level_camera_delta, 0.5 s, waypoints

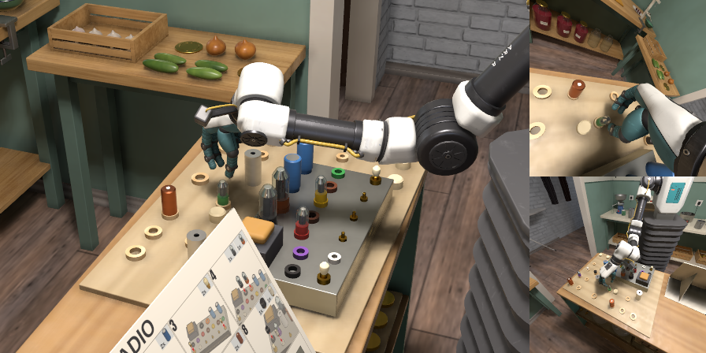R -79 780 1271, 1 100 0, -58 0 82, 27, tips 15 26 124, 24 68 126, 6 68 125, -10 40 66, -22 39 60. Base. Camera 882, 0 53 85, 100 0 0

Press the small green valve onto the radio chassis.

R500514500499501501499t500500499i500500499m500500500r500500499l500500500 B500500500
